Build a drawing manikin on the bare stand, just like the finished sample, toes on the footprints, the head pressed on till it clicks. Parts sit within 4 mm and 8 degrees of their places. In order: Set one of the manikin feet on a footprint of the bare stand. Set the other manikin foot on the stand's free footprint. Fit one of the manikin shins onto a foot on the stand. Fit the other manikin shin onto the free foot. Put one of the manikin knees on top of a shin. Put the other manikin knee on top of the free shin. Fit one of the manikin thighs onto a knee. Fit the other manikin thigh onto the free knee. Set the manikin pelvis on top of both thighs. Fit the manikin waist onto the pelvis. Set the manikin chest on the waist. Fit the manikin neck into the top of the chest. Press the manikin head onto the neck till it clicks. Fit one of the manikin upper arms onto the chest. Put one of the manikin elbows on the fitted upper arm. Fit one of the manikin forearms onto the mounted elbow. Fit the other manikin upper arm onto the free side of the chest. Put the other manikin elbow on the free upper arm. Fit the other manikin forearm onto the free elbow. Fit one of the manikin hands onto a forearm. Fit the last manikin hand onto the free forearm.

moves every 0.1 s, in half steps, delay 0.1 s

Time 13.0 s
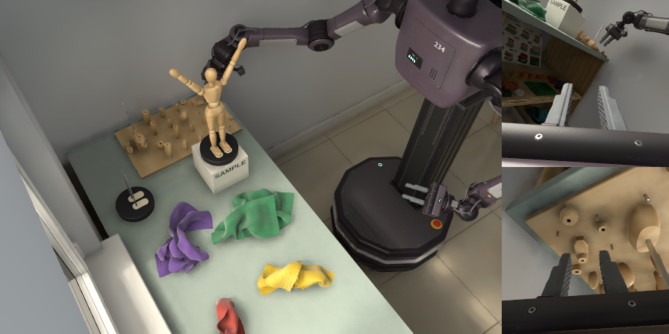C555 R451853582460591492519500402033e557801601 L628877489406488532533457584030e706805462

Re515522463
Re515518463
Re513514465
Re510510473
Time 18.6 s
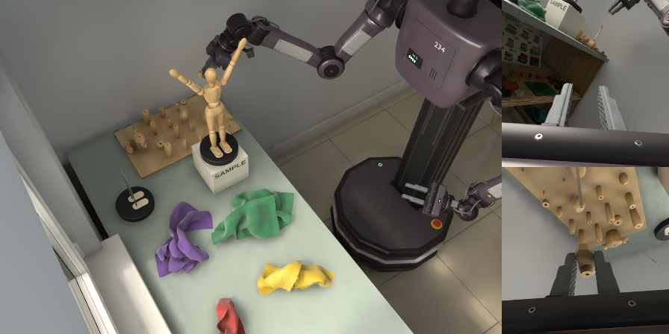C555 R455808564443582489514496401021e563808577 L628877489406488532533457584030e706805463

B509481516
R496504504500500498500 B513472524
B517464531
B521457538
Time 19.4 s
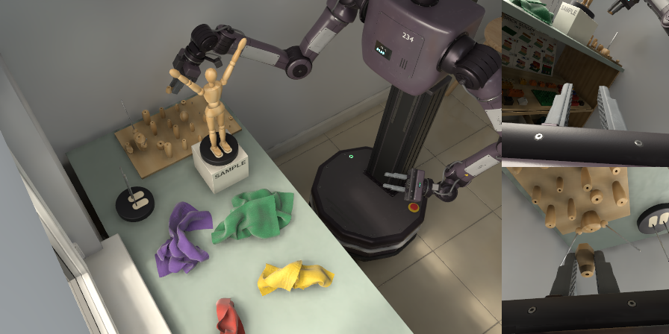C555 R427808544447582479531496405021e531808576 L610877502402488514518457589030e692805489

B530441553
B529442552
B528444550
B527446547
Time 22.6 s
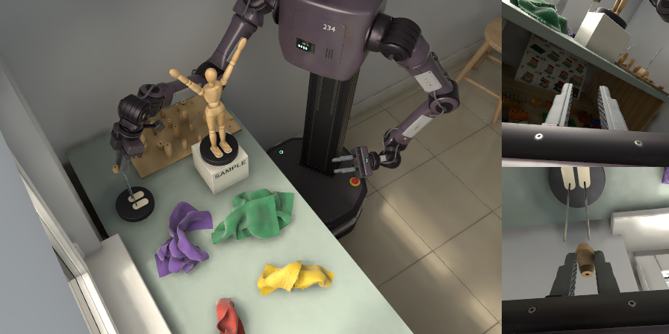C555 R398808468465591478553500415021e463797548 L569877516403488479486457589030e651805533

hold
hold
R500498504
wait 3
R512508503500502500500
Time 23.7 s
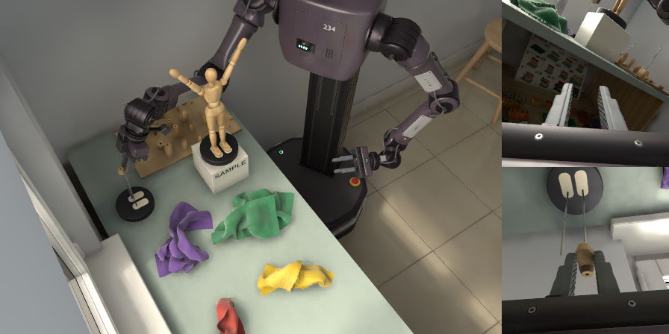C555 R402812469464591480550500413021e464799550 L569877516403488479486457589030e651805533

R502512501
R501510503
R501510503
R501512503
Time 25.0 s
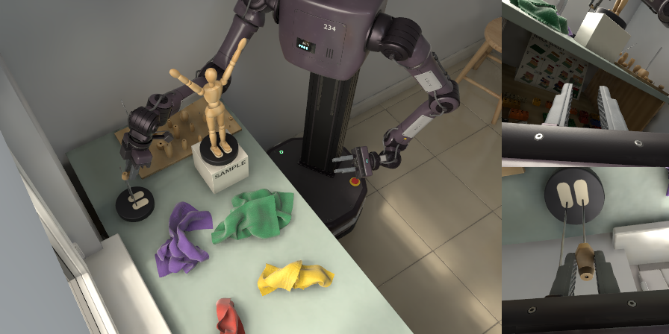C555 R402822469464591479549500413021e465802553 L569877516403488479486457589030e650805533

R499606502
R499586502497500501500
R502598505
R502612505
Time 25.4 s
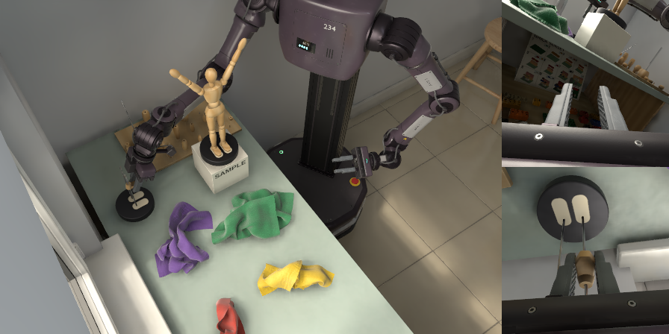C555 R402840468464591479549499413021e467805557 L569877516403488479486457589030e650805533

R503604504
R502566501
R503536504
R502540505
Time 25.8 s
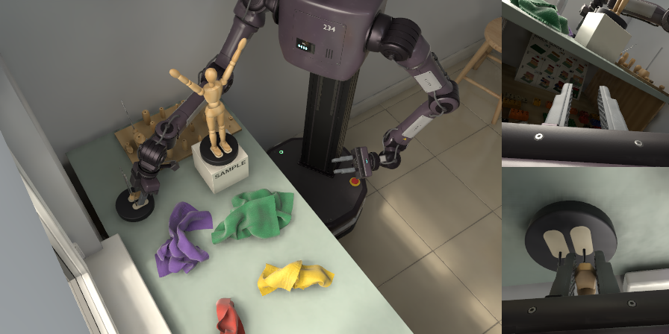C555 R402856468464591479549499413021e467806558 L569877516403488479486457589030e651805533

R502536505
hold
R503508504
hold
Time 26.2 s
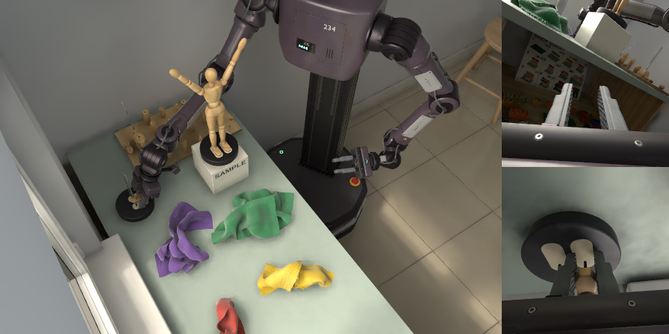C555 R402861469465591480549500413021e467806558 L569877516403488479486457589030e651805533

R503498504500500500510
R503498504500496500504
R502498505500494500500
R502498505500494500500
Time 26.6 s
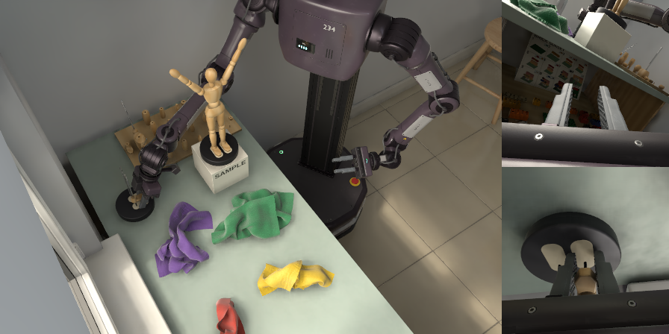C555 R402861469465591479551500414028e467807558 L569877516403488479486457589030e651805533

R500498504500494500500
hold
hold
hold
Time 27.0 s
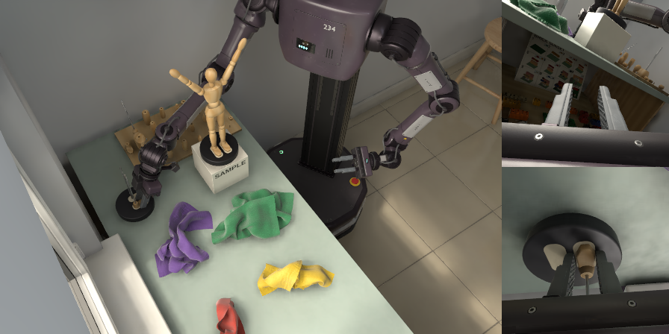C555 R402861469466592478553500416025e468807559 L569877516403488479486457589030e651805533

R499476502500498500504
R499450502
R501424503
R502404501
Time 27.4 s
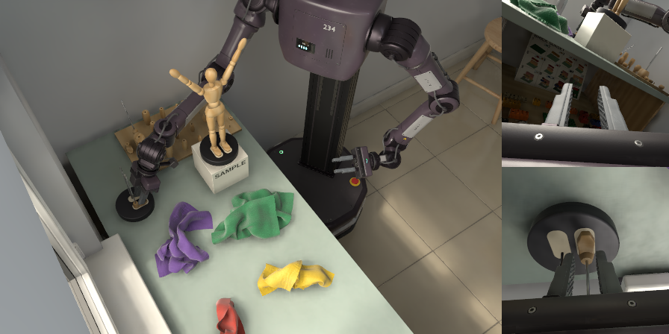C555 R402854469466592478554500416027e467807559 L569877516403488479486457589030e651805533

R502394501
R500392500
R499392502500502500500
R500392500
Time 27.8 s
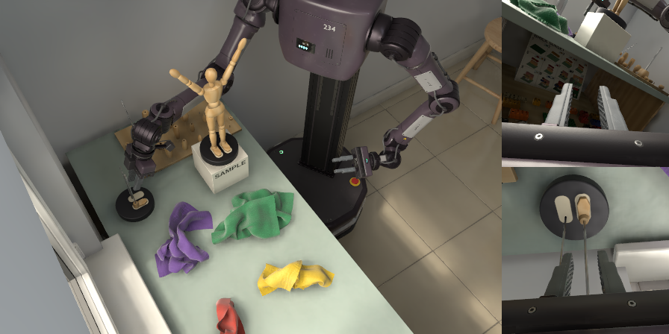C555 R402828469466591478554500416029e467804555 L569877516403488479486457589030e651805533

R502392501500500500500
R500394504
R497412516502508496500
R491434529501516494500
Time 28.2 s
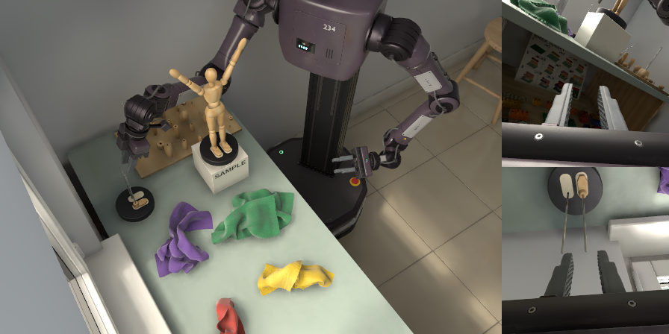C555 R402806470466592479552499415029e464798548 L569877516403488479486457589030e651805533

R485468541502524492500
R481500553503532488500
R480522557503534488500
R480532557503534488500
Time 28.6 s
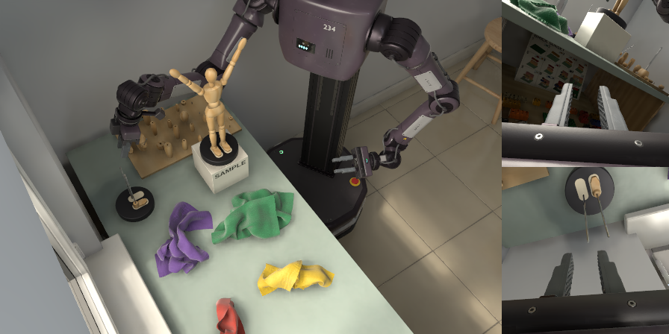C555 R399803479470594486535498406029e462797549 L569877516403488479486457589030e651805533

R481538558503534488500
R482542556503536488503
R480552555504536491500
R482558551504532491500
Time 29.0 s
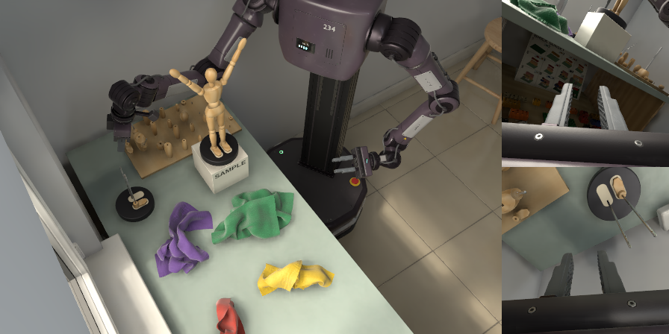C555 R394812491476597496508498400029e460799554 L569877516403488479486457589030e651805533

R489554537503520495500
R497544521501510498500
R500524509
hold
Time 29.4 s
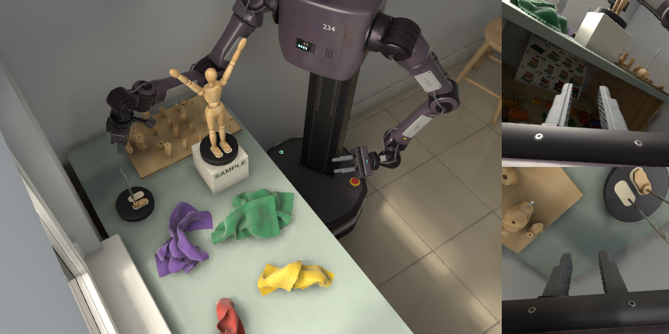C555 R392823498479598501494500400032e461803559 L569877516403488479486457589030e651805533

R502498501500500500500
hold
R502496501
R502488501e503488493 L500490500e500490500
R502472501e503472495 L500474500e500474500
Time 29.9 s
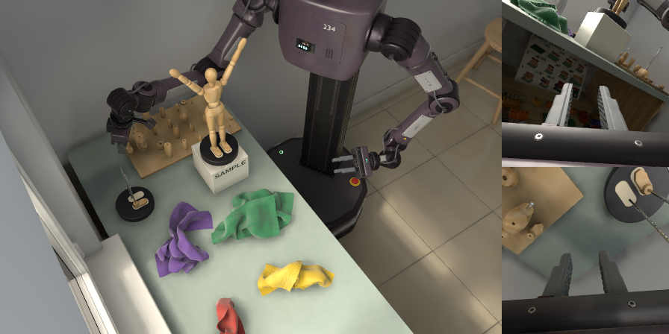C555 R392823498479598501494500400032e461803559 L569877516403488479486457589030e651805533

R502458501e499460497 L502458501e502460496
R501448503e497454496 L501450503e505454494
R501448503e497454496 L501450503e505454494
R502454501e499456497 L502456501e502458496
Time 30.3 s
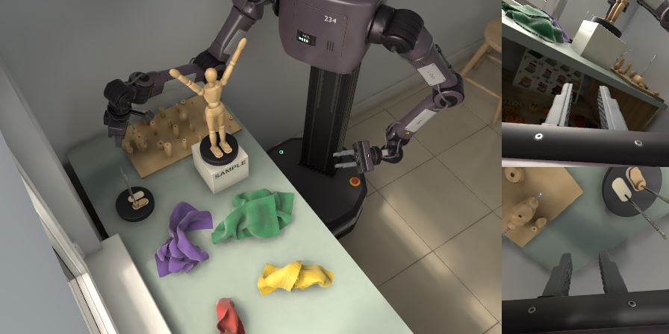C555 R392813498479598501494500400032e461795559 L569867516403488479486457589030e652797532

R501460503e498458499 L500460500e498462499
R501470503e502460501 L500468500e490468506
R501486503e502476501 Le489482508
hold
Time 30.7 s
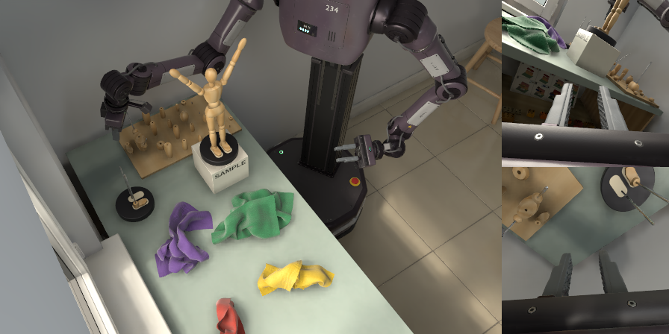C555 R392806498479598501494500400032e461785559 L569860516403488479486457589030e650788533

L501500503
hold
hold
R484510506498494499527
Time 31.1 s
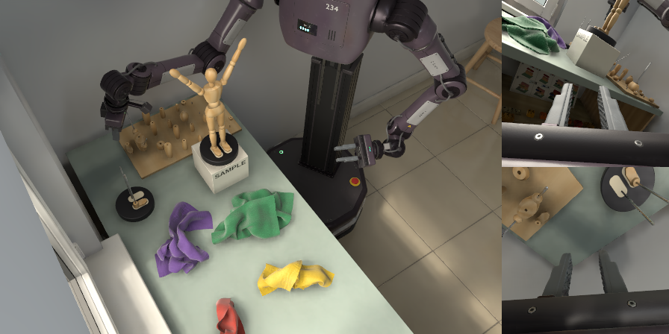C555 R392806498479598501494500400032e461785559 L569860516403488479486457589030e650788533

R463524513496488500500
R443536522496482503500
R433546530499476506500
R440558538502474505500
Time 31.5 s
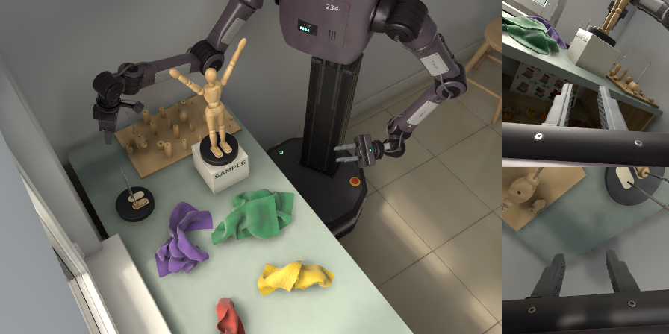C555 R382813501478598497505498400056e460785560 L569860516403488479486457589030e651788533

R456570546502472501500
R479574552503472495500
R498574559503476488500
R516568563503476484500
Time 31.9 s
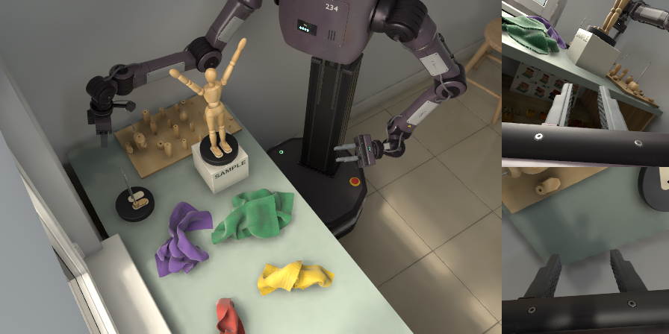C555 R374831513483598495528500404059e458786565 L569860516403488479486457589030e651788533

R531564566505476480500
R544556561509476482500
R549548550510476485500
R540540532507482490500
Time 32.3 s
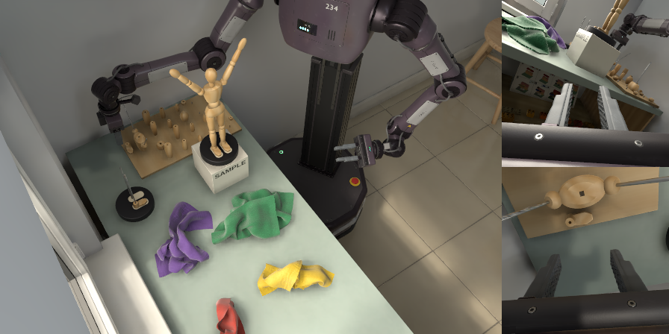C555 R382844526497600498546499411059e463790569 L569860516403488479486457589030e651788533

R524530518503490495500
R514516509502496496500
hold
hold
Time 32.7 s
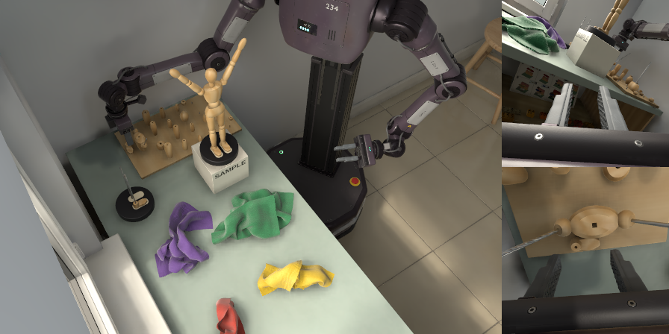C555 R386849529500600500550500413059e464792570 L569860516403488479486457589030e651788533

hold
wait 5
R502512501
R502528501
R502542501
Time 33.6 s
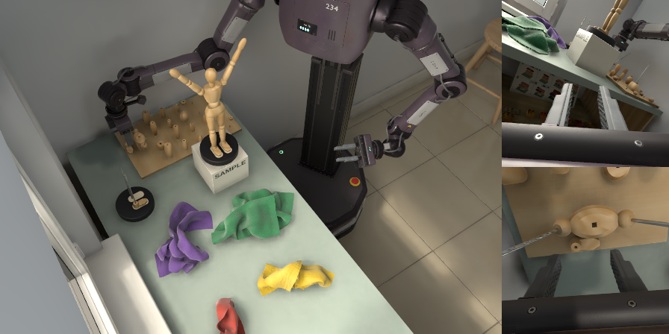C555 R386851529500600500549500413059e464792571 L569860516403488479486457589030e651788533

R501548503
R501542503
R502532501499500502500
R502524501
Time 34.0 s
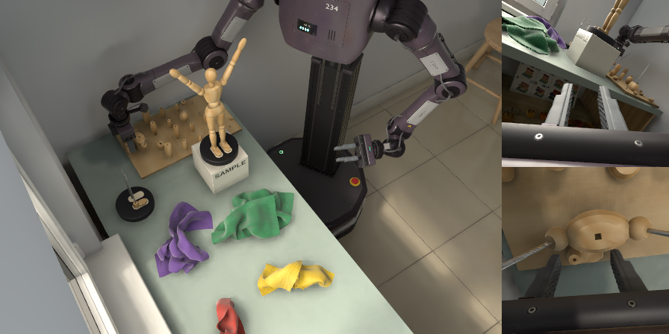C555 R386861529501600500549500413059e462791572 L569860516403488479486457589030e651788533

R504520502
R502510501
hold
hold
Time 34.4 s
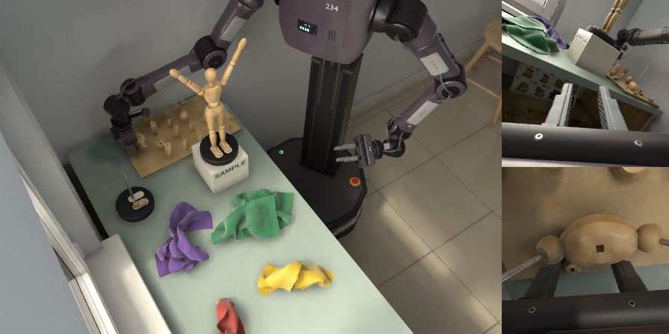C555 R386864529500600500549500413059e462791572 L569860516403488479486457589030e651788533

R502498501500500500480
hold
hold
hold
hold
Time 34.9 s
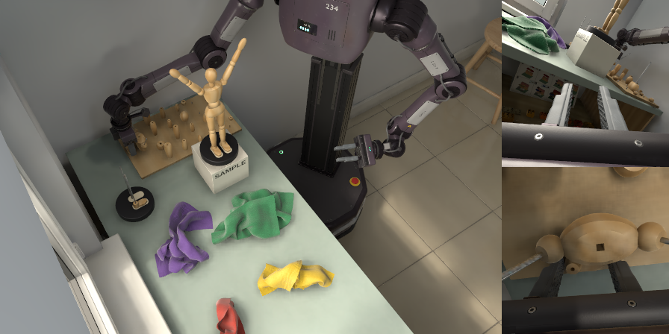C555 R386864529500600500549500413048e462791572 L569860516403488479486457589030e651788533

hold
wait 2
R502476501
R502452501
R502430501
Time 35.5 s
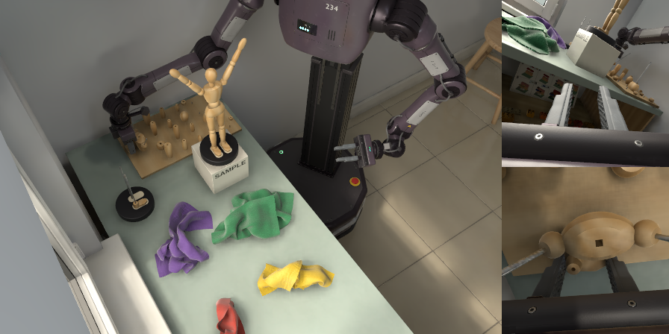C555 R385859529500600500549500413047e463791572 L569860516403488479486457589030e651788533

R500416500500498500500
R481424493501490503500
R461442488500480504500
R458464486499472502500
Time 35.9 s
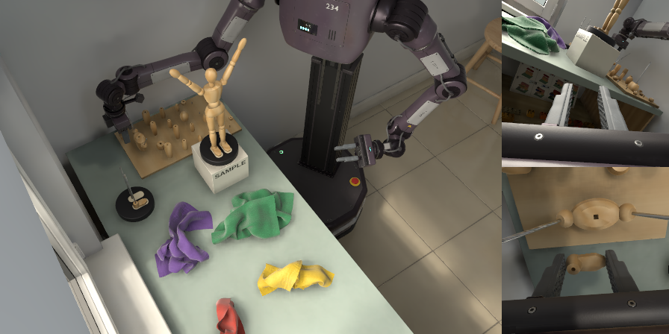C555 R383845528498600500554501416047e463791570 L569860516403488479486457589030e651788533

R464478487499466497500
R470480488501464498500
R473478487503466499500
R479480488502472501500
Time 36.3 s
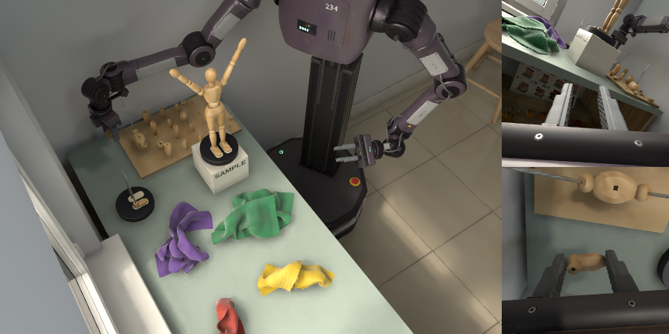C555 R374840524499600500574500433047e453782567 L568860516403488479486457589030e651788533

R485484489501478503500
R495490493501488503500
R501494498
hold
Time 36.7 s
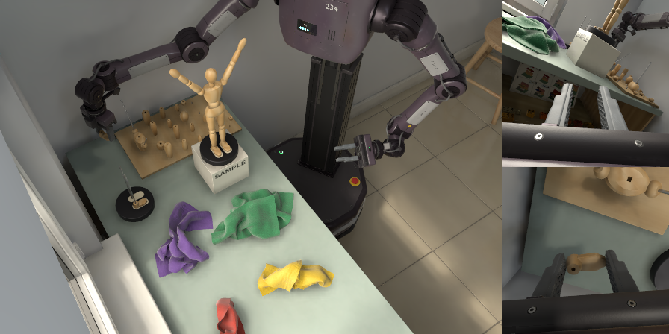C555 R371837522498600501582502443047e449777566 L569860516403488479486457589030e651788533

hold
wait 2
R502502501 L502504501
R502514501e494510499 L502516501e499518497
R502530501e496530500 L502532501e502534496
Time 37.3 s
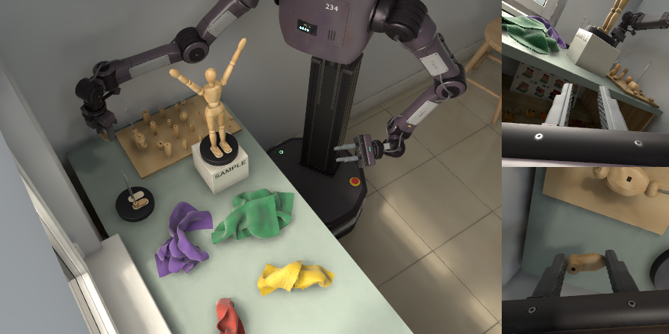C555 R371838522498600501582502443047e448777566 L569861516403488479486457589030e650789533

R502544501e498540499 L502544501e497546501
R502550501e498538499 L502550501e490548506
R504542502e498536499 L500546500e494544504
R504534502e498536499 L502538501e501538498
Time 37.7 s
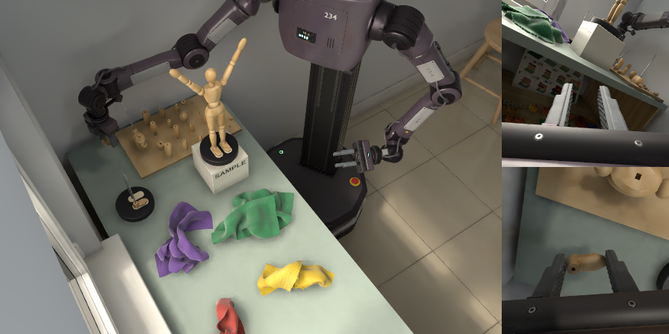C555 R371848522499600501582502443047e448784566 L569870516403488479486457589030e649797534

R502530501e499536497 L504532502e504536495
R502522501e500536496 L502524501e511528490
Re500520496
hold
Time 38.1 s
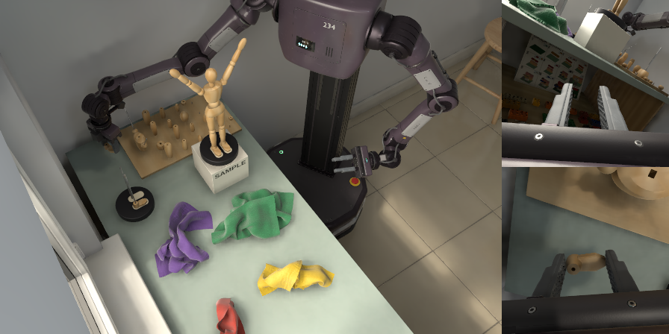C555 R371855522498600501582502443047e448793566 L569877516403488479486457589030e650805533

hold
hold
hold
R504506500500492500500
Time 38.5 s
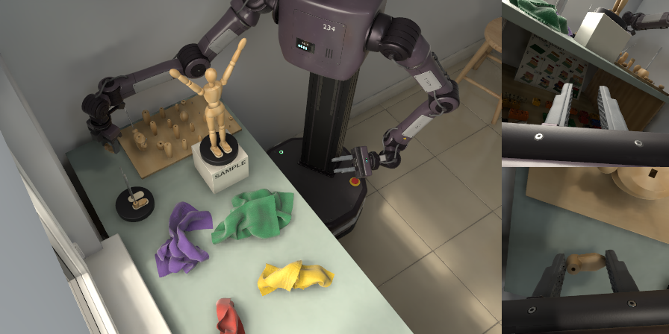C555 R371855522498600501582502443047e448794566 L569877516403488479486457589030e651805533

R510512498498484499500
R512518499499486497500
R512522503499488497500
R507514503
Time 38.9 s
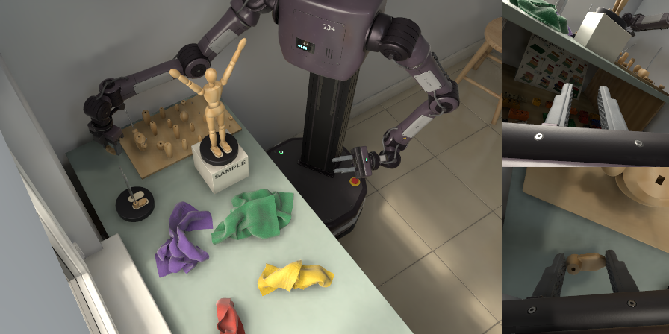C555 R373858522500600500587501450047e448794566 L569877516403488479486457589030e651805533

hold
hold
hold
R504512502
R502524501
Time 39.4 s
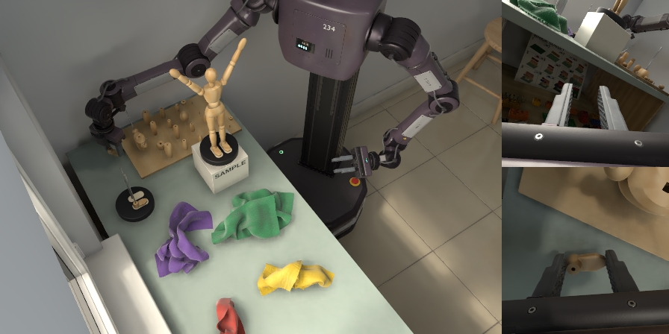C555 R373860522500600500588500453047e448794566 L569877516403488479486457589030e651805533

R500524500
R502518501
R504516502
R502512501
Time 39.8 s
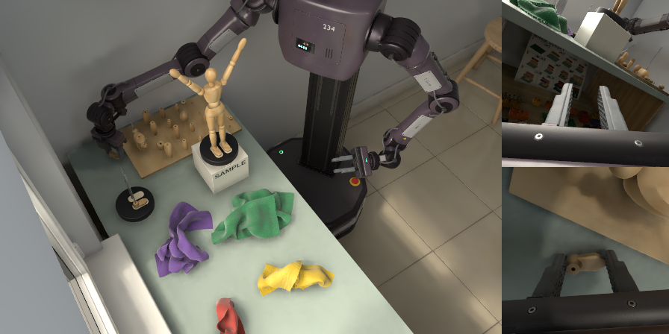C555 R373866522500600500588500453047e447793566 L568877516403488479486457589030e651805533

hold
hold
hold
R504498500500500500510
R504498500500500500508
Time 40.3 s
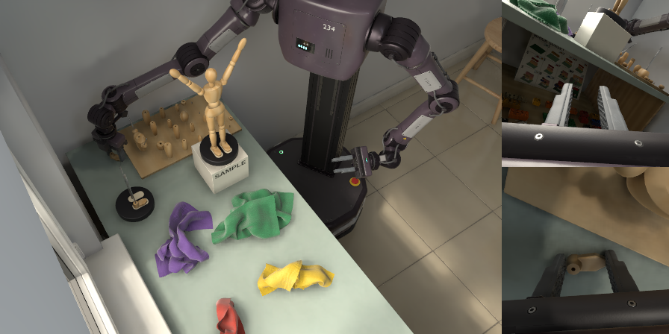C555 R373867522500600500588500453047e447793566 L569877516403488479486457589030e651805533

R502498501
hold
hold
hold
